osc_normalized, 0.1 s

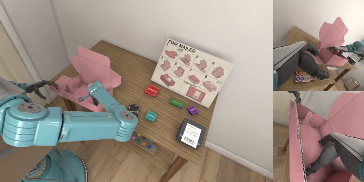R 455 -107 14, 3 2 -100, 67 74 4, 96, tips 15 -14 123, 21 106 124, 4 106 125. L 336 118 40, 0 -98 -20, -100 2 -7, 77, tips 15 -1 124, 21 -93 125, 4 -93 125. Base. Camera -13 -574 841, 60 24 -76, 46 -88 8

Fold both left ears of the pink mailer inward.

[0.000, 0.000, 0.000, 0.000, 0.000, 0.000, -0.83, 0.000, 0.000, 0.000, 0.000, 0.000, 0.000, 0.000, 0.000, 0.000, 0.089, -0.036, 0.005, 0.033, -0.007, -0.013, -0.65, 0.000, 0.007, 0.000, 0.000, -0.008, 0.000, 0.000, -0.007, 0.000, 0.000, 0.000, 0.000]
